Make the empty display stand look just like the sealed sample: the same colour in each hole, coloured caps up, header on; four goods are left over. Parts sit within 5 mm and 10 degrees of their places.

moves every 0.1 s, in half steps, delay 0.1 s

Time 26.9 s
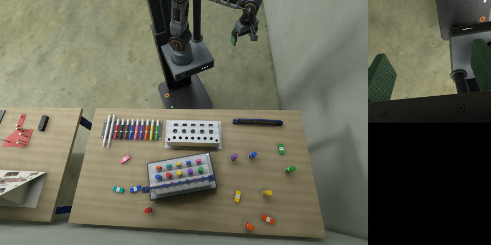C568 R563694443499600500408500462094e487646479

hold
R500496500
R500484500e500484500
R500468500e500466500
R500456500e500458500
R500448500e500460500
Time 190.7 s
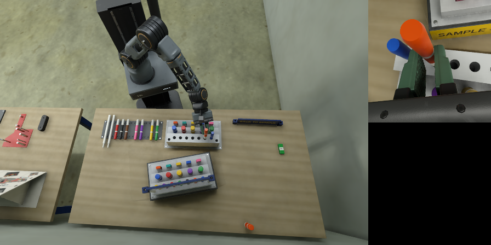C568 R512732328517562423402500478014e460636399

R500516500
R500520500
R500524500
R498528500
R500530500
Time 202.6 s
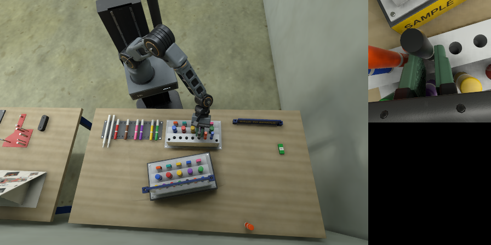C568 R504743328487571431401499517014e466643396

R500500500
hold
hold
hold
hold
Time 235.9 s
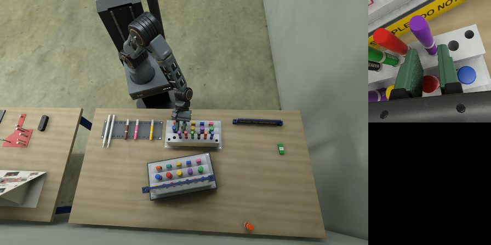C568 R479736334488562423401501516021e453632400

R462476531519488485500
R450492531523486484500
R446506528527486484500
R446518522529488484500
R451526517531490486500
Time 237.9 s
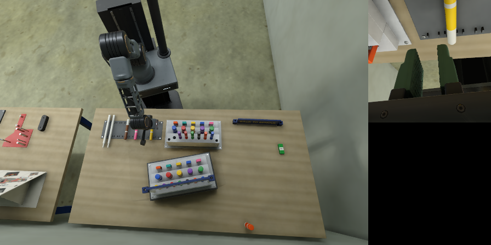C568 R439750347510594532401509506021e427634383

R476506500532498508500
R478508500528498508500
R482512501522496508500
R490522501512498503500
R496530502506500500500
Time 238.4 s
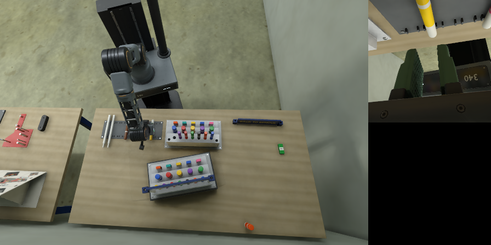C568 R433752347502584555400500504021e426642372

R500520500
hold
hold
hold
R500520500
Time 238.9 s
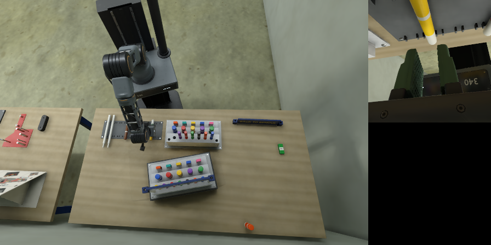C568 R433756347502583556400500504021e426646369

R498540500
R498544500
R500538500
R500528500
R500520500
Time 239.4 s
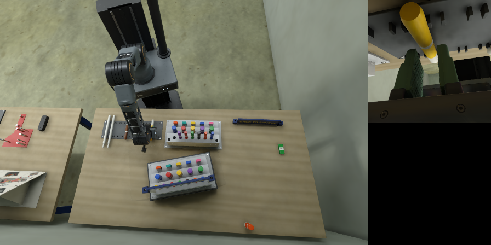C568 R433765348502583556400500504021e427651365

R500510500
hold
hold
R500500500500500500479
hold
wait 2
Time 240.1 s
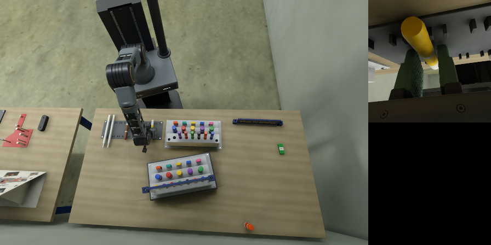C568 R433767348502583556400500504021e427653364

hold
hold
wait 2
R500482500
R500464500498500500500
R504460496490500497500
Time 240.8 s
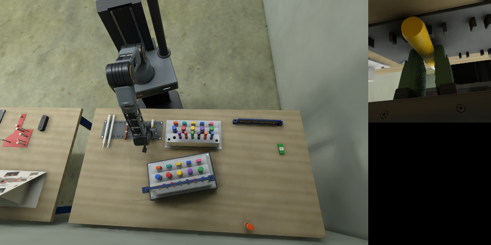C568 R433765348502583556400500504015e427652365

R509464493482500497500
R513468489472502494500
R515470485467502492500
R515470485465500492500
R515470483464500493500
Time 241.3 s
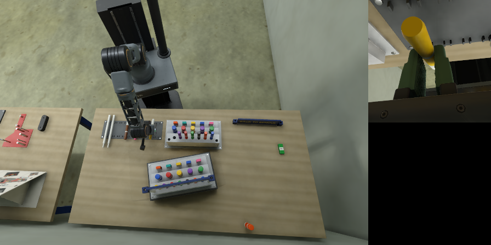C568 R436756345507592538400505505015e426640375

R515470483464502493500
R515470485462502493500
R515470485462500493500
R515468483464500493500
R517466481464502495500
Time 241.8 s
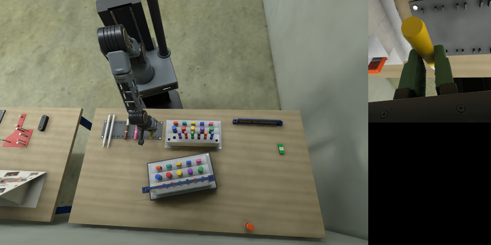C568 R440748341513599504401513502015e426630388

R517464483462502495500
R517464483462502497500
R517464483464502497500
R521462481464502499500
R523462482462502501500
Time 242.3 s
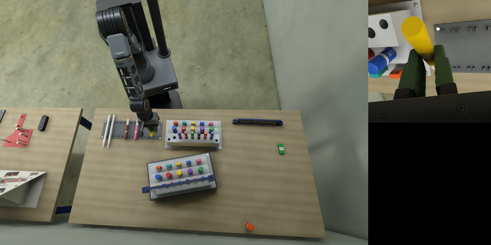C568 R445738336517594470401517498015e426624401

R529462484464502501500
R533464484466504504500
R539468483465506508500
R547474487465508510500
R557484488465508512500
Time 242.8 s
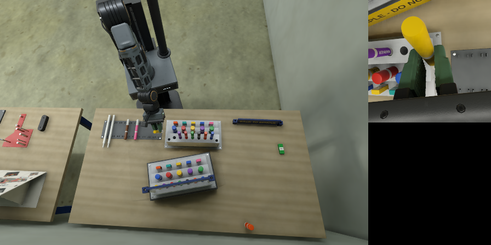C568 R453728331512579439401512497014e428621409

R563492490467510512500
R559500494471510512500
R550506500477508510500
R532520502485504507500
R514532501492502503500
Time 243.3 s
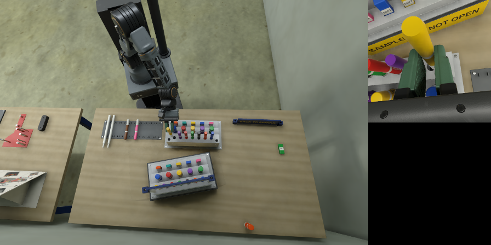C568 R468727329498559419400501503014e440625404

R504524498
hold
R500500502
hold
R500502500
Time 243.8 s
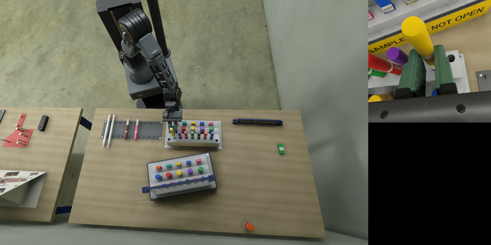C568 R470731329496556417400499504015e445628400

R498504500
R498508500
R500514500
R500520500
R500526500
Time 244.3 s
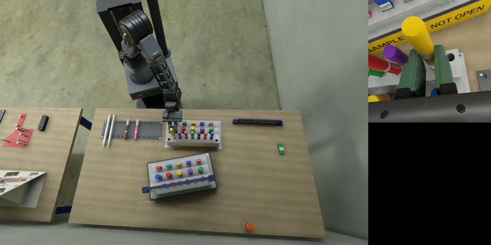C568 R470733329496556417400499504015e447629399

R500528500
R500528500
R500528500
R500520500
R500510500
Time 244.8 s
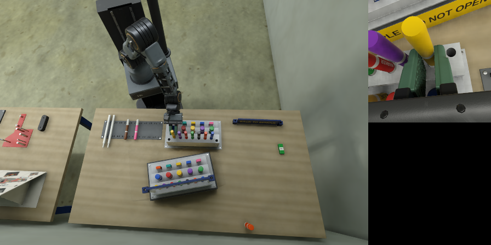C568 R470741329496556417400499504015e451634394

R500504500
hold
hold
R500500500500500500510
R500500500500500500507
hold
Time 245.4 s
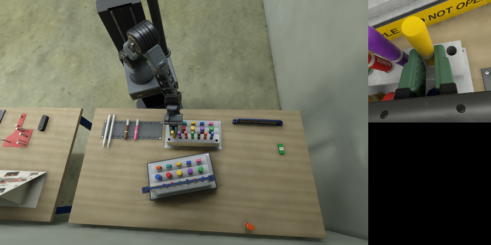C568 R470742329496556417400499504015e452635393

hold
hold
hold
hold
hold
hold
